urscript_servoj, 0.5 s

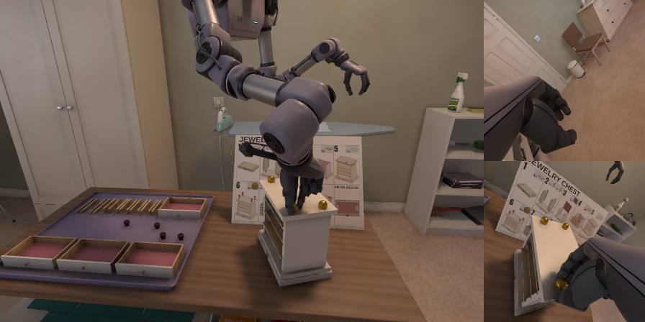R joints 32 32 44 61 -98 -115, 452 -479 1028, 0 0 -100, -3 100 0, 15, tips 15 30 125, 22 61 125, 5 60 125, -11 40 66, -27 38 59. L joints -3 8 129 6 -83 -1, 447 299 1191, 11 6 -99, -99 8 -10, 25, tips 15 -27 124, 22 -67 125, 5 -66 125, -13 -67 122, -32 -68 110. Torso joints 734. Base. Camera 620 -991 1329, -47 81 -35, 87 50 -2
servoj([0.5649, 0.5641, 0.7701, 1.0605, -1.7081, -2.0040]) # right
rq_move(215) # right
set_thumb([0.015, 0.030, 0.125]) # right
set_index([0.022, 0.061, 0.125]) # right
set_middle([0.005, 0.060, 0.125]) # right
set_ring([-0.011, 0.040, 0.066]) # right
set_little([-0.027, 0.038, 0.059]) # right
servoj([-0.0505, 0.1435, 2.2536, 0.0962, -1.4498, -0.0093]) # left
rq_move(189) # left
set_thumb([0.015, -0.027, 0.124]) # left
set_index([0.022, -0.067, 0.125]) # left
set_middle([0.005, -0.066, 0.125]) # left
set_ring([-0.013, -0.067, 0.122]) # left
set_little([-0.032, -0.068, 0.110]) # left
set_torso([0.734])
set_base([0.000, 0.000, 0.0000])

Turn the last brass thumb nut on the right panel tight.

servoj([0.0459, 0.7066, 1.4151, 1.1928, -1.0494, -0.8869]) # right
rq_move(255) # right
set_thumb([0.016, 0.041, 0.121]) # right
set_index([0.021, 0.053, 0.123]) # right
set_middle([0.005, 0.054, 0.123]) # right
set_ring([-0.011, 0.040, 0.064]) # right
set_little([-0.027, 0.038, 0.057]) # right
set_index([0.022, -0.067, 0.126]) # left
set_base([0.000, 0.000, -0.0003])
